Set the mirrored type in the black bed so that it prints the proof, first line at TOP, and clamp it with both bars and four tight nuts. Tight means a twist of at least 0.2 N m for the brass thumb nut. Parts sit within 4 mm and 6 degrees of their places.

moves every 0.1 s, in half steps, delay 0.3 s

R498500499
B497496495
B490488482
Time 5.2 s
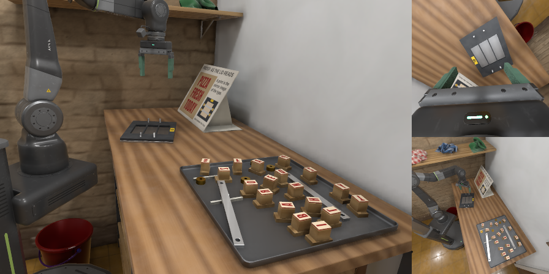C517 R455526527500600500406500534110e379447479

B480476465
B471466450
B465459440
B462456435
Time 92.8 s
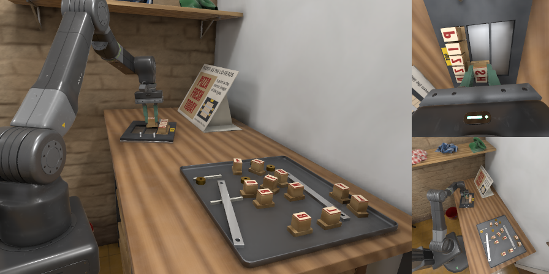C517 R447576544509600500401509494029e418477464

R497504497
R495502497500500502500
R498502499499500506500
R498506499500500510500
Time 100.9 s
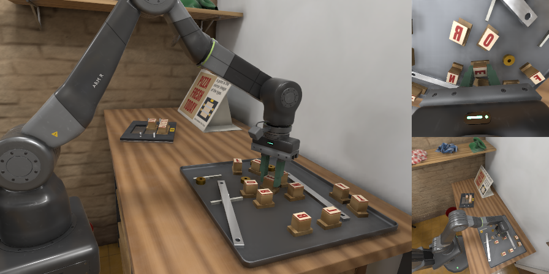C517 R549579420500600500426500567029e473469411

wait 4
R498474499
R494448501
R481430517
R468432537500498500500
R448456560500494500500
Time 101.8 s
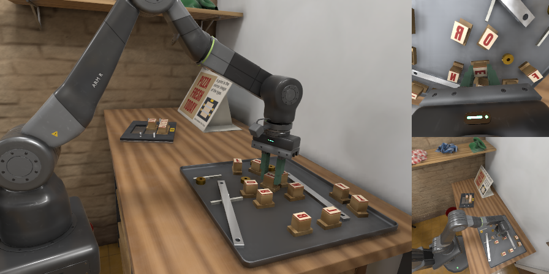C517 R549574420500600500426500567029e471467410

R434482575500490500500
R427496583500484498500
R425498584500482498500
R425498582501482498500
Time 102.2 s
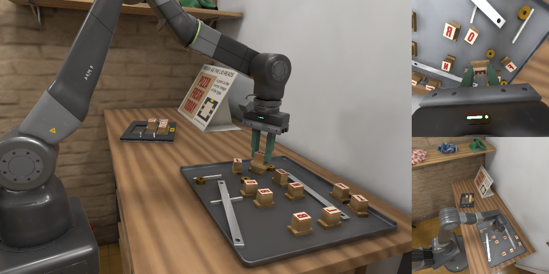C517 R539565432500600500423500564029e460461413

R427498581501482498500
R427498583500482498500
R427500583500482500500
R427500581500482500500
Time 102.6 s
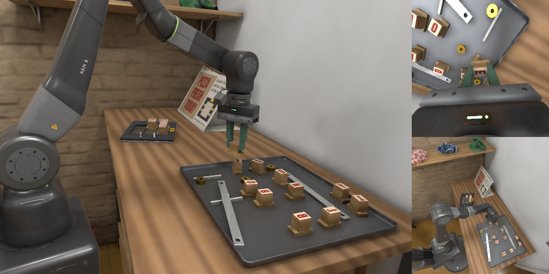C517 R524565449503600500415502553029e450458418

R427498581501482498500
R425498582501482498500
R425498582500482500500
R427498581500482500500
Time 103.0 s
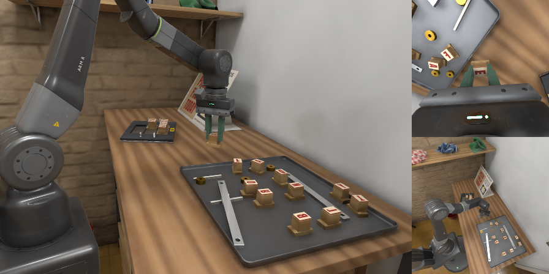C517 R509565467504600500409504541029e442457423

R429498583500482498500
R429498581501482498500
R427500581502482500500
R427500581500482500500
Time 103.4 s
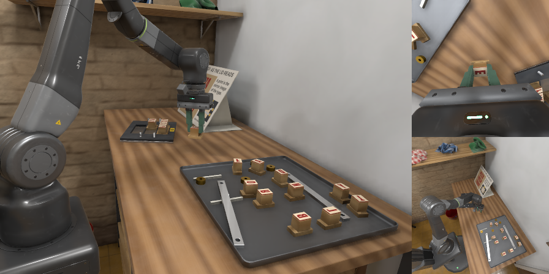C517 R493565485505600499404505529029e435457429

R429500583500482498500
R429498581500482498500
R426498579500482498500
R427498581500480498500
